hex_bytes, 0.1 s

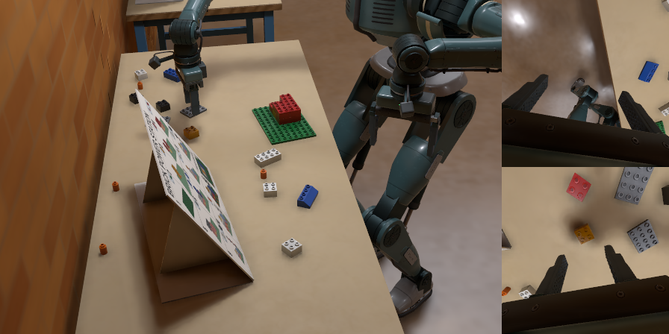R -197 879 1551, 0 100 0, -33 0 94, 58. L 284 778 1169, 0 100 0, -91 1 41, 110. Base. Camera 977, -3 58 82, 100 4 0

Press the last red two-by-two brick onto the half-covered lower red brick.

90C81B8197FD7FF7F177F800800800800800800000800800800
